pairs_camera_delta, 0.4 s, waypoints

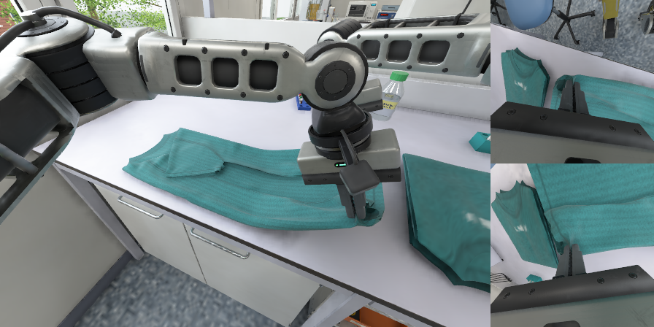R 253 -53 445, 40 79 46, -83 9 56, 3. L 172 71 301, 40 79 46, -82 10 56, 2. Base. Head 6 41. Camera 397, 0 -75 -66

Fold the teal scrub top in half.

R: position x=+32 y=-11 z=-31 rotation rx=-1.7 ry=+3.5 rz=-3.1 grip=-2 | L: position x=+32 y=-12 z=-31 rotation rx=-1.9 ry=+3.3 rz=-3.0 grip=-1
